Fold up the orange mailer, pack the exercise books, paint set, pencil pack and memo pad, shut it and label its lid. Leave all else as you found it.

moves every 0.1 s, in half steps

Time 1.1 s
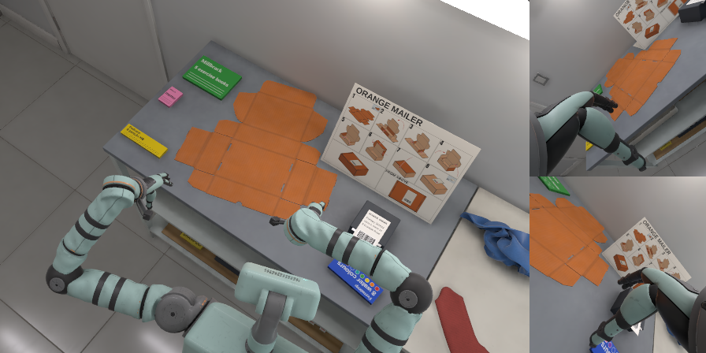C561 R533821392500600500549500587081t513490603i518589604m503590605e582771327 L427815408500600500450500413081t513510603i518411604m503410605e372816349

R499496497 L501496496
B501503500
R502498497 B502510499
B504519497
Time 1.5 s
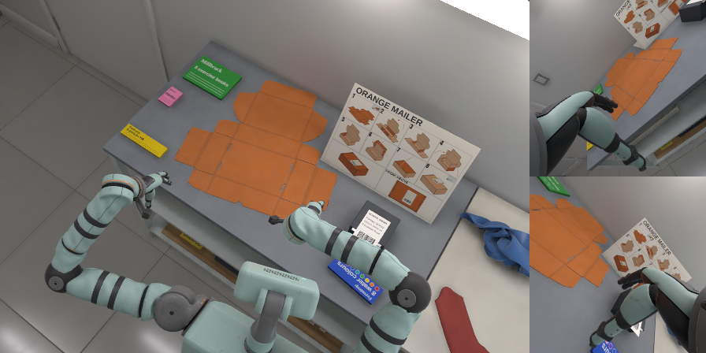C561 R532821393500600500550500587081t513490603i518589604m503590605e581771328 L426814409500600500450500413081t513510603i518411604m503410605e370816350

L495500504 B507529496
B509538495
B510545494
B511552494
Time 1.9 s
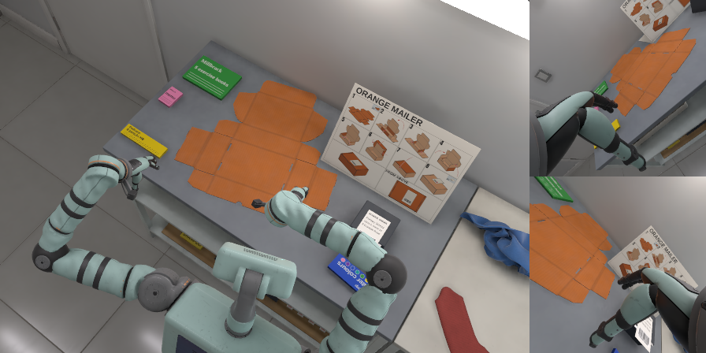C561 R520821406500600500551500586081t513490603i518589604m503590605e569771338 L414815424500600500449500414081t513510603i518411604m503410605e359816364

B513557493
B514561492
B514564492
B515565492
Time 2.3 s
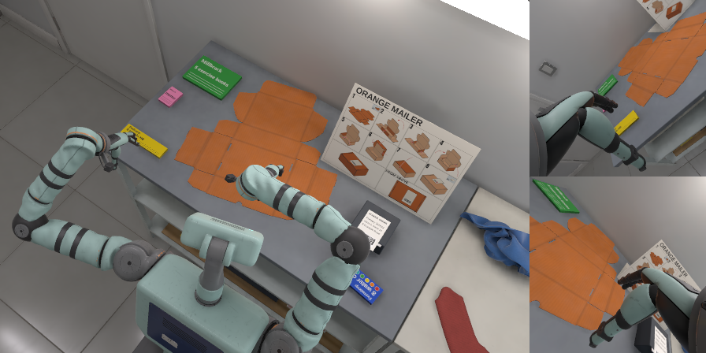C561 R502821424500600500553500585081t513490603i518589604m503590605e550771355 L396815445500600500446500416081t513510603i518411604m503410605e341816385

B515564492
B514562492
B513558493
B512553494
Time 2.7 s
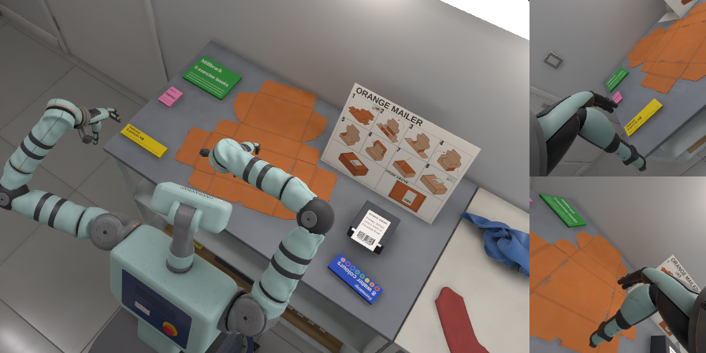C561 R485821443500600500555500583081t513490603i518589604m503590605e532771372 L379815466500600500445500417081t513510603i518411604m503410605e323816408

B510546494
B509539495
B507531496
B505521497
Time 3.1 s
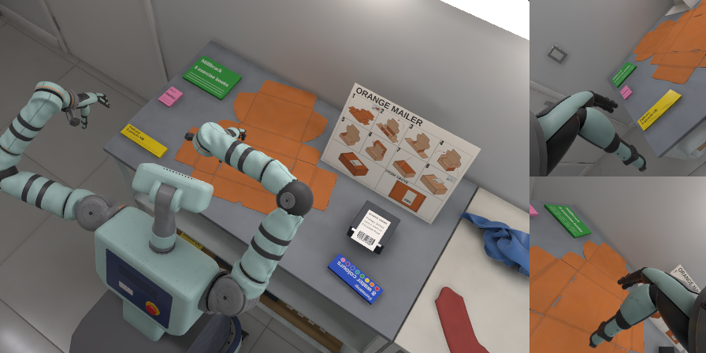C561 R475821454500600500556500583081t513490603i518589604m503590605e520771384 L370815479500600500443500418081t513510603i518411604m503410605e311816423

B502511498
hold
hold
hold
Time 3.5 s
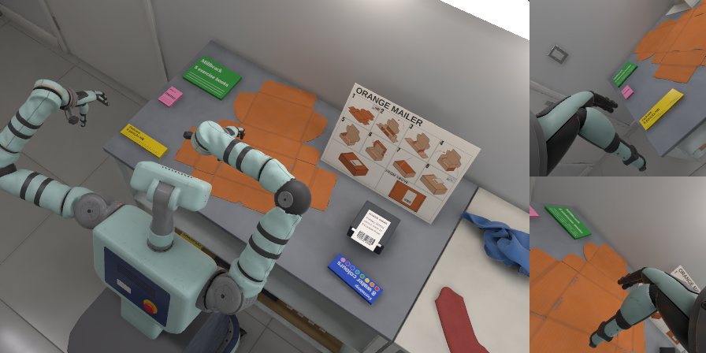C561 R474821454500600500557500583081t513490603i518589604m503590605e518771385 L370814479500600500443500418081t513510603i518411604m503410605e310816425

hold
hold
hold
hold
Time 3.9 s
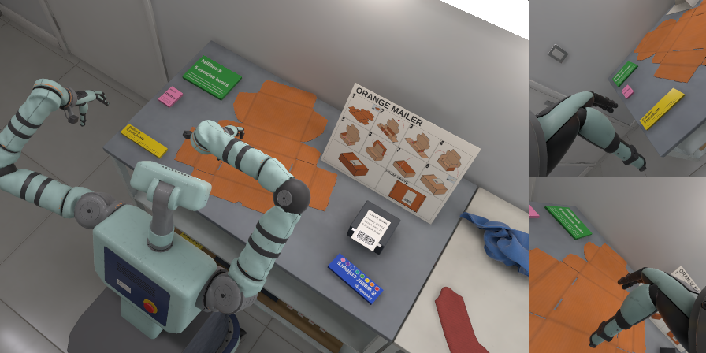C561 R474821455500600500556500583081t513490603i518589604m503590605e517771386 L369815479500600500443500418081t513510603i518411604m503410605e310816425

hold
hold
hold
R499492497 L499492497
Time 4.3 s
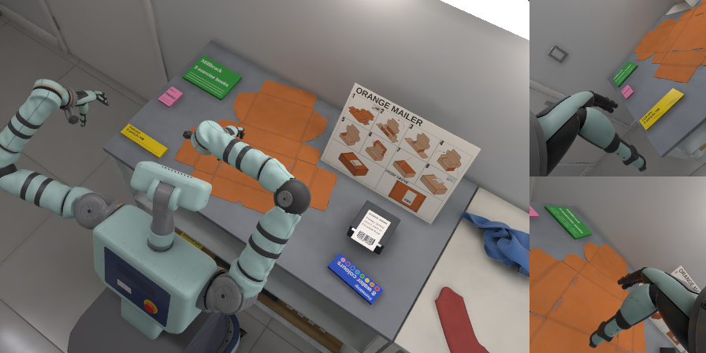C561 R474821454500600500556500583081t513490603i518589604m503590605e517771386 L369815479500600500443500418081t513510603i518411604m503410605e310816425

R497474493501500498500e490474491 L497476493501500498500e496470488
R498456492e481450482 L497458491e490444479
R497444491503500499500e479440481 L496446488503500499500e491434484
R497446493e483446486 L500446493e494438494
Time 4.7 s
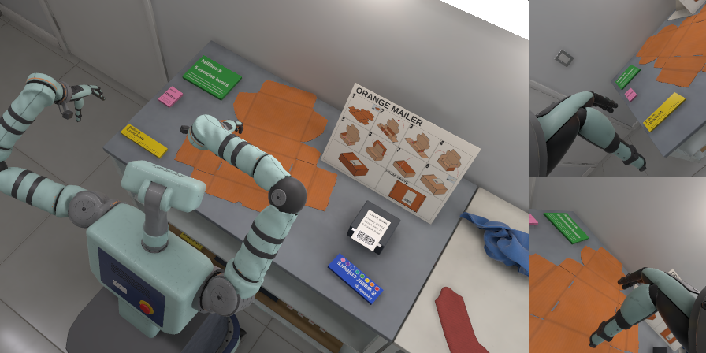C561 R473811453501600501556499583081t513490603i518589604m503590605e514762382 L369805478501600501443502418081t513510603i518411604m503410605e308806421

R503454499e485452490 L503452499e497442501
R506464502e487456491 L505460503e496448502
R505468503e487460494 L504466505499500502500e496454502
R503480502499500502500e491466499 L502478501e494462501
